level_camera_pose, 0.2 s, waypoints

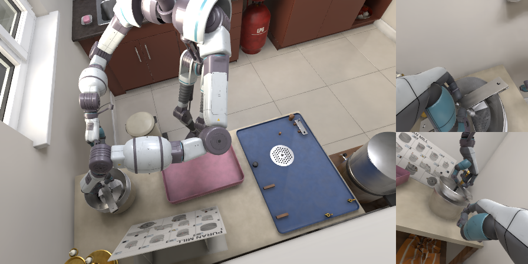R -604 1011 523, -1 97 -26, -5 -26 -97, 0, tips 45 96 117, 40 136 150, 8 50 80. L -517 948 295, 6 100 7, 82 -9 56, 14, tips 24 -34 134, 26 -80 136, 9 -56 78. Base. Camera 1113, -8 86 50, 100 9 0
R349753381499597474495474403000t500500500i500500500m500500500 L371737324506600507582491556014t500500500i500500500m500500500 B500500500

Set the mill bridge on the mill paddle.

Ri500499500 L371739324506600507582491557000t501485493i503514493
